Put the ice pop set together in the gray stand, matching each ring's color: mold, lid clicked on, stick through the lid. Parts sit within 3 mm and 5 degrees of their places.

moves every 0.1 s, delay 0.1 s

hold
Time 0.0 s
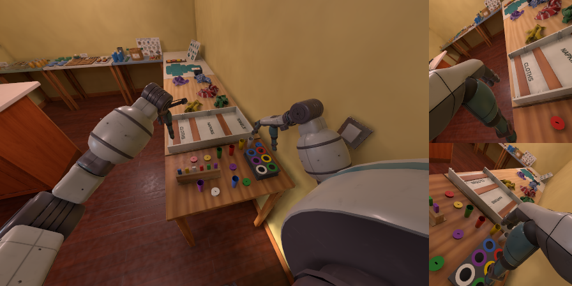C544 R562624388500600500447500585119t521486652i530630654m506630655e614635283 L435614398500600500553500415119t521513652i530370654m506370654e394595280

hold
Li501500500m501500500
Li503500500m502500500
Li503500500m503500500
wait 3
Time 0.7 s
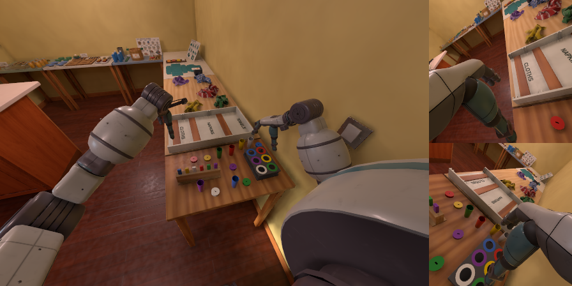C544 R562624388500600500447500585119t521486652i530630654m506630655e614635283 L435614398500600500553500415119t521514652i533371654m509370654e394595280

hold
R500501499 Li501501501
R497505491502501501500 L498503499500501500500t500497501i501506501m500504500
R494510482504501502500 L495506499t500493501i500510501m500507500
R490516471506502503500 L492507497500502500500t500490501i500511500m500510500
R488519464507502505500 L491507497500502500500t500489500m500511500
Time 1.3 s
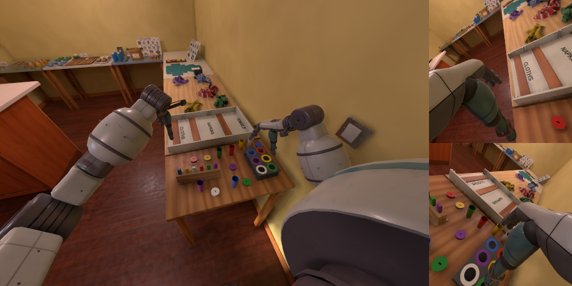C544 R560627383498600504448496585119t521486652i530630654m506630655e612638277 L434616397500600500552500414110t522508653i533380656m509375654e393595278

R486523458508503505500 L491509497500503500500t500490500i500505499m500511500
R485525455509503505500e469520418 L490510497500503500500t500490500i500507500m500511500
R484526454510503505500 L490511497500503500500t500490500i500510500m500511500
R484526454510503505500 L489512497500503500500t500489500i500511500m500511500
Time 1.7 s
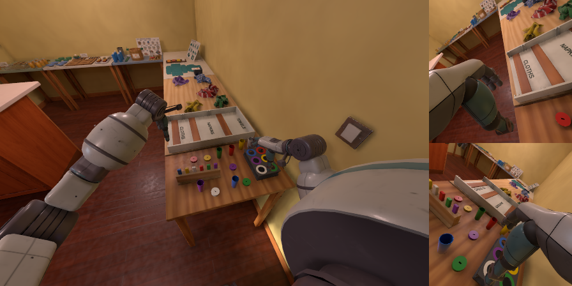C544 R554638365491598517453481586119t521486652i530630654m506630655e602647247 L429619396500600500548500412086t522495653i533389655m509389654e390597275

R485526454509503505500 L488513497500503500500t500489500i500511500m500511500
R485526455509503505500e459487409 L488511497500503500500t500489500i500510500m500511500
R485525457510503505500e471474413 L490511497500503500500t500490500i500505500m500505500
R485524458509503505500e496460421 L490511498500503500500t500498500i500505500m500505500
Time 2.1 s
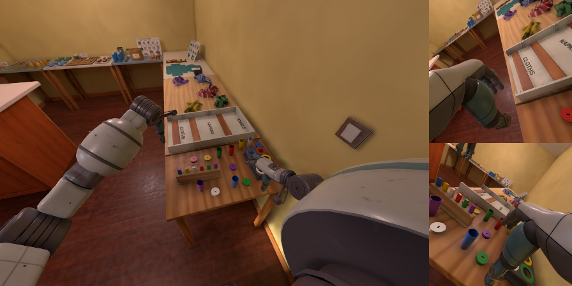C544 R547649346485594531459465584119t521486652i530630654m506630654e586646208 L425624395500600500544500410059t522482653i533403655m509403655e387599271

R486525458509503505500e519448430 L490511498500502500500t500498500i500504500
R486525458510502505500e527443440 L491510498500503500500i500502500m500501500
R486525459509502504500e528446453 L492511497500503500500t500501500i500501500m500501500
R486523462508502504500e524454467 L491508498501502500500t500498500
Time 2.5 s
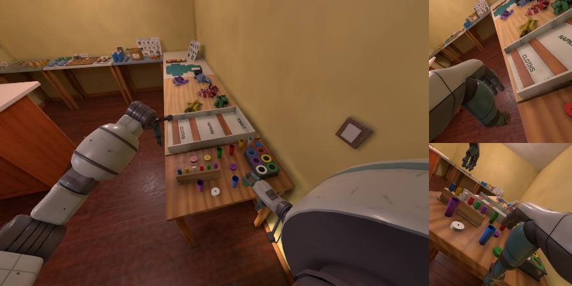C544 R541659328481587545465451580119t521486652i530630654m506630654e589625176 L421629394500600499540500408053t522479653i533406655m509406654e385601268

R488519469507501504500e517466478 L492509498500502499500t500490499i500506499m500505499
R492514478505501503500e511478488 L494508499t500499500i500501500m501500500
R496508489e508489495 L496505500500501500500t500501500m500499500
R498502497e505496500
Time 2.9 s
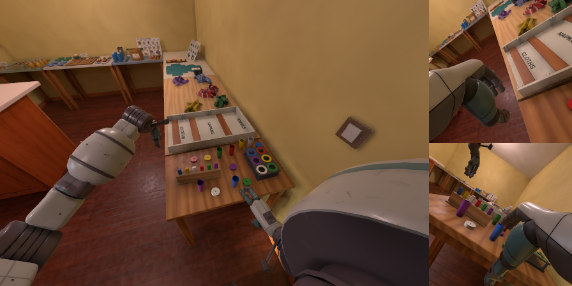C544 R537666316479582553470443576119t521486652i530630654m506630654e596610165 L418632393500600500537500407046t522475653i533409655m509408654e383602265

L500502499t500501500
hold
R500500500500500500500
hold
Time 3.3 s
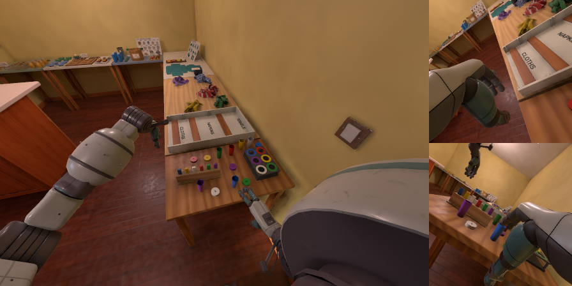C544 R536666316479582553470443576119t521486652i530630654m506630654e596609165 L417633393500600500537500407050t521477653i533407655m509407654e383602264

B500500499
B501500492
B501499479
B502499466
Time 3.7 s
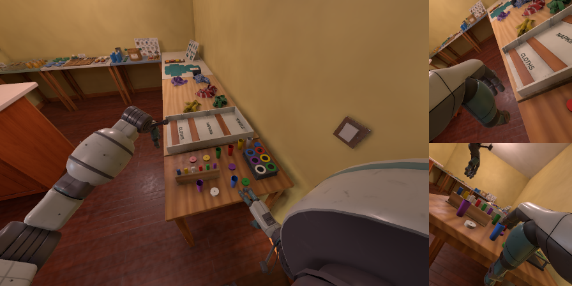C544 R536666316479582553470443576119t521486652i530630654m506630654e597609166 L417633393500600500537500407050t521477653i533407655m509407654e382602263

B503498454
B504498444
B504498435
B505497429
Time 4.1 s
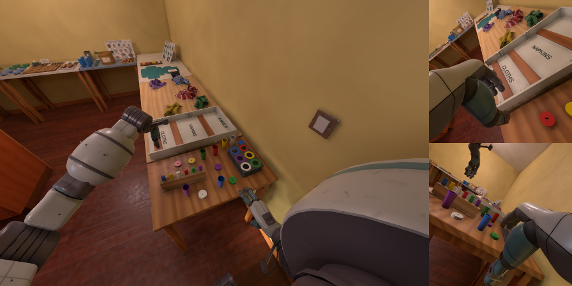C544 R536666316479582553470443576119t521486652i530630654m506630654e598609167 L417633393500600500537500407050t521477653i533407655m509407654e382602261

B505497425
B505497423
B504497424
B504497427
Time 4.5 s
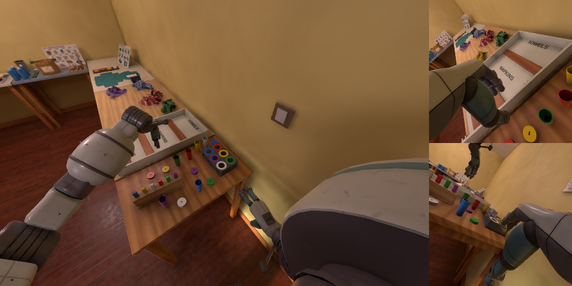C544 R536666316479582553470443576119t521486652i530630654m506630654e598609167 L417633393500600500537500407050t521477653i533407655m509407654e382602260

B504498432
R500500500 B504498439
B504498449
B503499460
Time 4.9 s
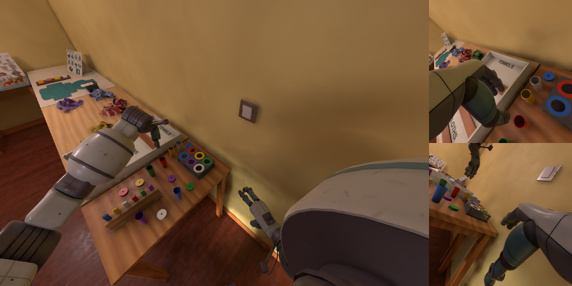C544 R536666316479582553470443576119t521486652i530630654m506630654e598609167 L417633393500600500537500407050t521477653i533407655m509407654e382602262

B502499472
B501499485
hold
hold
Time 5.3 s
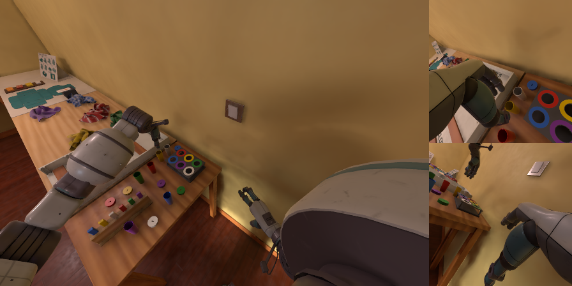C544 R536666316479582553470443576119t521486652i530630654m506630654e597609165 L417633393500600500537500407050t521477653i533407655m509407654e383602264

hold
hold
hold
L498507502
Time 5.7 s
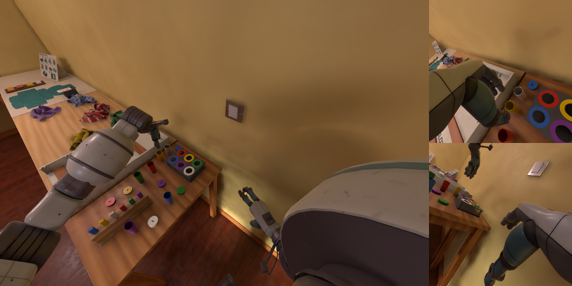C544 R536666316479582553470443576119t521486652i530630654m506630654e597609165 L417633393500600500537500407050t521477653i533407655m509407654e383602264

L495516504
L492525507
L490529509
L489531510
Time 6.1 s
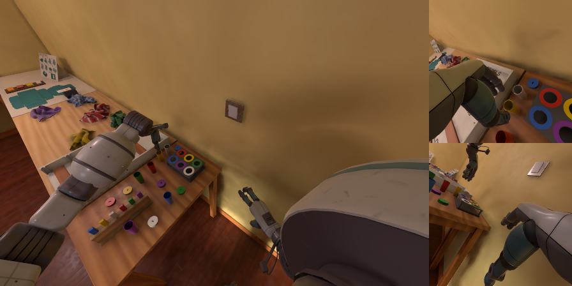C544 R536666316479582553470443576119t521486652i530630654m506630654e596609165 L415641395500600499537499407050t521477653i533407655m509407654e384604264

L490530509
L493524506
L495516504e501502500
L497507502
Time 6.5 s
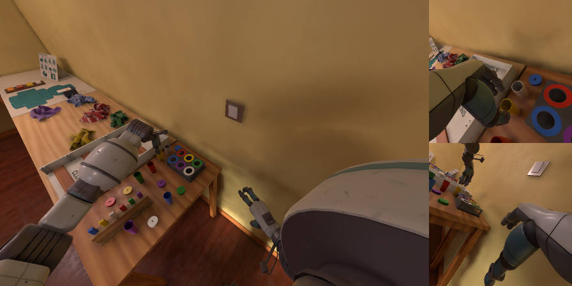C544 R536666316479582553470443576119t521486652i530630654m506630654e596609165 L411652398500600499537499407050t521477653i533407655m509407654e387607264

hold
hold
L500510500
L500519500t500498500i500502500m500501500
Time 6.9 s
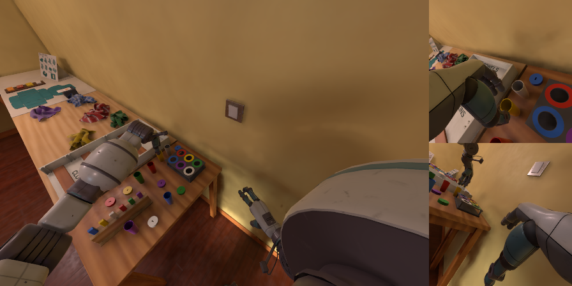C544 R536666316479582553470443576119t521486652i530630654m506630654e596609165 L410653399500600500537500407050t521477653i533407655m509407654e387607264

L500523500
L499518501t500494499i500504499m500503499
L500514500t500498500i500503500m500502500
L501510499t500496500i500505500m500504500
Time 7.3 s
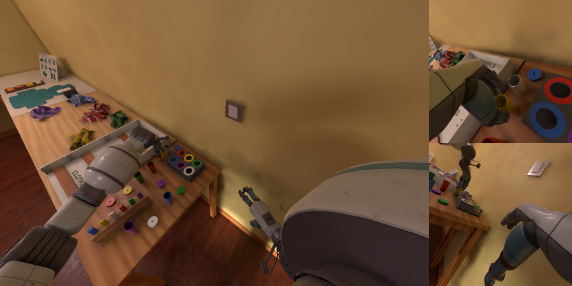C544 R536666316479582553470443576119t521486652i530630654m506630654e597609165 L410662399500600500537500407044t522474653i533411654m509409654e389610263

Lm500504501
L500502500t500497500i500505500m500504500
Lt500497500i500505500m500505500
Lt500497500i500505500m500505500
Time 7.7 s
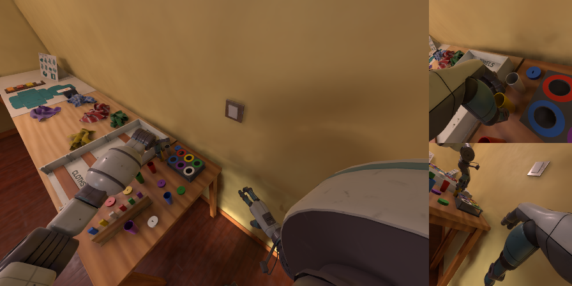C544 R536666316479582553470443576119t521486652i530630654m506630654e596609165 L410664399500600500537500407036t522471653i533416655m509413654e389611263

Lt500497500i500505500m500505500
Lt499500500i500505500m500505500
Lt500501500i500500499m500505500
Lt500499500i500502500m501500500
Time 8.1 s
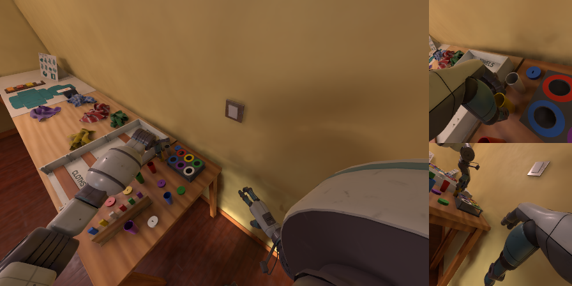C544 R536666316479582553470443576119t521486652i530630654m506630654e596609165 L410664399500600500537500407030t521470653i534420655m509419655e390611263

Lt501492499i500503499m500501499
Lt501487498i499506499m500502499
L500498500t501489498m500504499
L501491500t501489498i499507499m500505499
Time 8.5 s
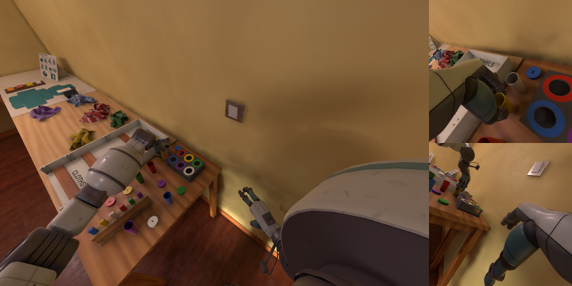C544 R536666316479582553470443576119t521486652i530630654m506630654e596609165 L410664399500600500537500407028t522468653i534421655m509419654e390611263

L504482500500501500500i499507498m500505498
L512475499500504500500e494490502
L521472497500507500500t501489498i499507498e494490503
L531474496500510500500t501488497e497492504
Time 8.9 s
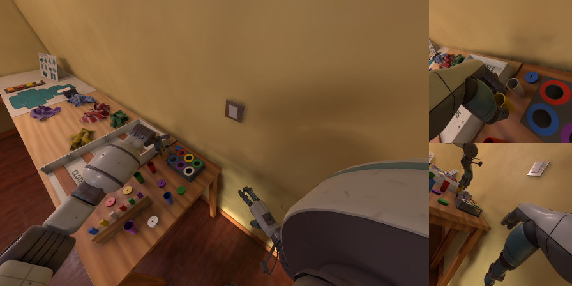C544 R536666316479582553470443576119t521486652i530630654m506630654e596610165 L414656399500600500534500406028t522469653i534421655m509420654e388609263

L539480495500512500500t501486497i499507498m500505498
L543487495500514500500i499508498
L546495495499515500500t501486497m499506498
L547500495499515500500
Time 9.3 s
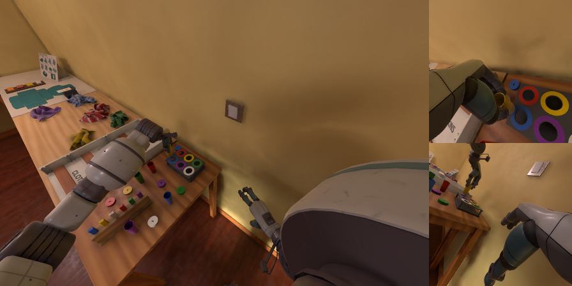C544 R536666316479582553470443576119t521486652i530630654m506630654e596610165 L431648397499600501515501401027t522468653i534421655m509420654e388607265

L546499495500515499500
L542500495500514499500e507500507
L538500495500512499500
L529500497500509499500
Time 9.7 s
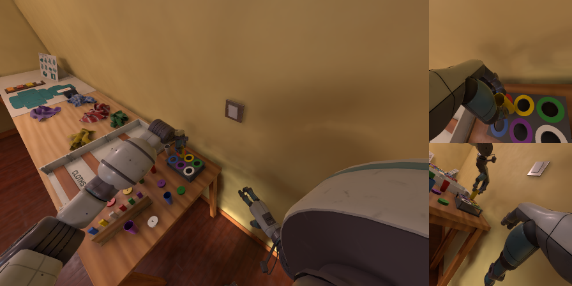C544 R536666316479582553470443576119t521486652i530630654m506630654e596609165 L450648395499600500494500400027t522468653i534421655m508420654e392608268

L519501498499507500500
L509501499
L503500499500501499500
hold
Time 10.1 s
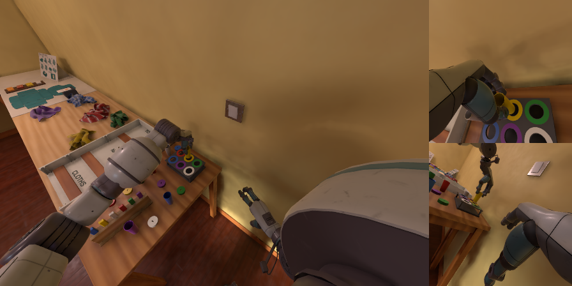C544 R536666316479582553470443576119t521486652i530630654m506630654e596609165 L457649394499600500486500401027t522468653i534421655m508420654e394607271

hold
L500505501499500498500
L500511501499500497500
L500519501
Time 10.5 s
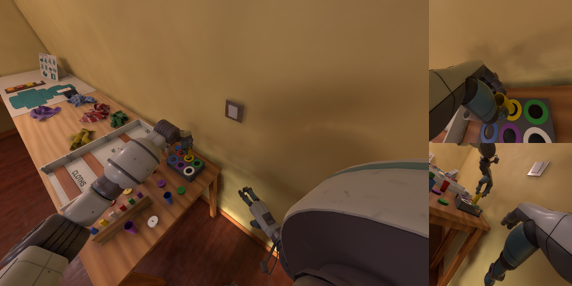C544 R536666316479582553470443576119t521486652i530630654m506630654e596609165 L457650394502600499486499401027t522468653i534421655m508420654e394608270

L500522501
L500522500
L500518499t501489498i499506498m500504499
L500513500500500500500t500496499i500502499m500501499
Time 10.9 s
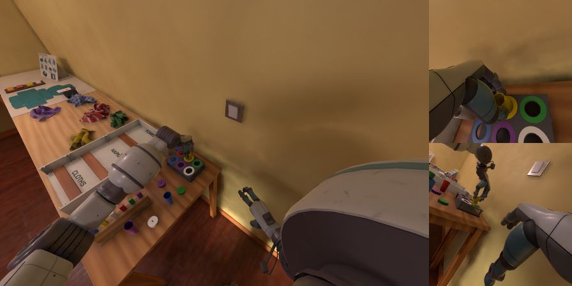C544 R536666316479582553470443576119t521486652i530630654m506630654e596609165 L457659394503600499486499401027t522468653i534421655m508420654e397611268

L500507500t500501500i500499500m500499500
L499503500
L499502500t500501500i500499500m500499500
Li500499500m500499500
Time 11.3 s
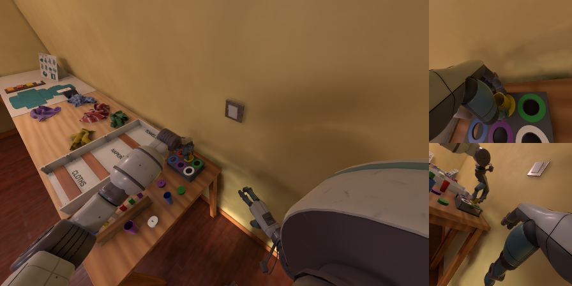C544 R536666316479582553470443576119t521486652i530630654m506630654e596609165 L457662394503600499486499401030t521470653i534420655m508419654e397613268

L500501500t500503500i500497500m500497500
Lt500506500i500492500m500494500
Lt500505500i499492500m500494500
Lt500501500
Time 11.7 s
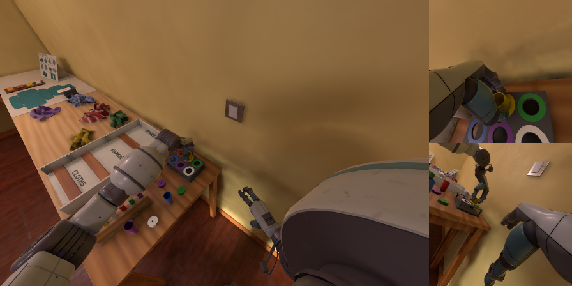C544 R536666316479582553470443576119t521486652i530630654m506630654e596609165 L457662394503600499486499401039t521474653i534414655m508414654e397613268

Lt500498500
hold
L500495500
L500486500m501500500e495492503
L498475500t500503500i500497500m501496500
